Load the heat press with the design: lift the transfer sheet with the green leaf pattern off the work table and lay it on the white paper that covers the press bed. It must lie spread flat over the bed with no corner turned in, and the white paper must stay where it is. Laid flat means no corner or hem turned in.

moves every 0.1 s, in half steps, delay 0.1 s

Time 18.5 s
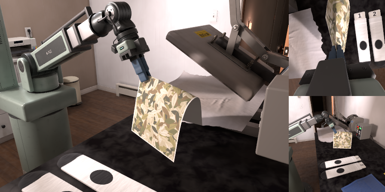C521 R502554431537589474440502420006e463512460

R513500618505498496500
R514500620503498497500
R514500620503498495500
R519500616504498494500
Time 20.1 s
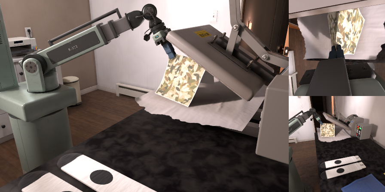C521 R539554521548587485452511413006e488514529

R562512568499492496500
R547522540
R535534516499498496500
R522542495497498497500
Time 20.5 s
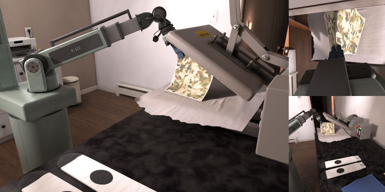C521 R549559530550585485455511411006e497518537

R516542484496500495500
R517546474495500497500
R522548465493502498500
R529546461494502500500
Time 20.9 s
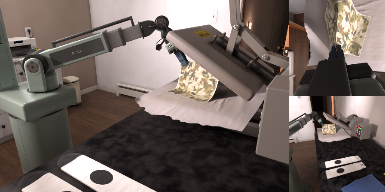C521 R553568525552584482456508411006e500526535

R532540462494502500500
R531536465492502502500
R524536471493502504500
R518536479493502504500
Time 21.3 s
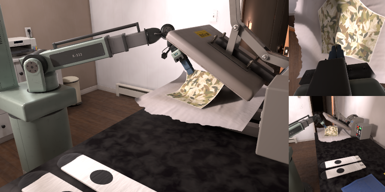C521 R560577518550583477454503411006e506533531

R511532488495502504500
R504520494497502503500
hold
hold
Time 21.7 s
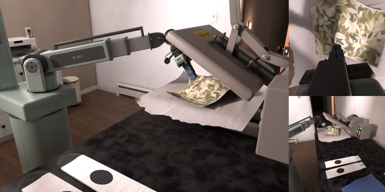C521 R561581516548584474453500412006e509537531

hold
hold
hold
R500500500500500500540
R500500500500500500540
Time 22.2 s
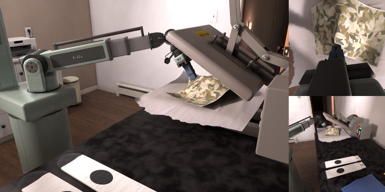C521 R561581517548584474453500412006e509537531

R500500500500500500540
R500500500500500500540
R500500500500500500540
R500500500500500500535
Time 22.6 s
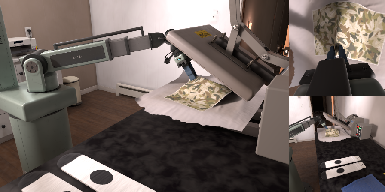C521 R561581517548584474453500412024e509537531

hold
hold
hold
hold
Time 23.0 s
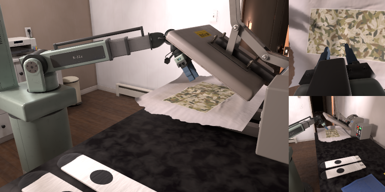C521 R561581517548584474453500412050e509537531

R491494505501500502503
R476484510503504501500
R458470518503506503505
R438458524504508507500
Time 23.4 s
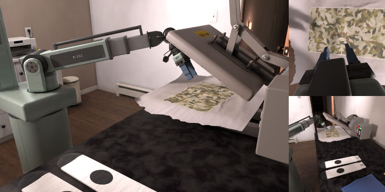C521 R556578519546585474451500413058e505534533

R428452530505510509506
R423448534504512507500
R423446534504512507506
R426450531504512507500
